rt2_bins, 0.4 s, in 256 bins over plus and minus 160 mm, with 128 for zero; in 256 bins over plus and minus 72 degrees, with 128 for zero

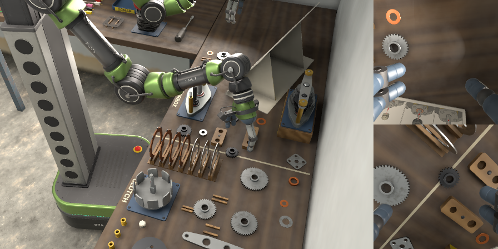R 637 -348 946, -2 2 -100, -53 85 3, 98, tips 0 -58 145, 12 56 147, -12 57 147. L 619 316 978, 0 0 -100, 42 91 0, 67, tips 0 43 145, 12 -42 147, -12 -42 147. Base. Camera 548 -1189 1863, -7 69 -72, 100 9 -1

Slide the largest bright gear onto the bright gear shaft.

0 158 83 99 127 127 119 56 128 128 128 128 128 128 128 128 128 128 128 128 128 128 128 119 128 128 128 128 128 128 128 128 128 128 128 128
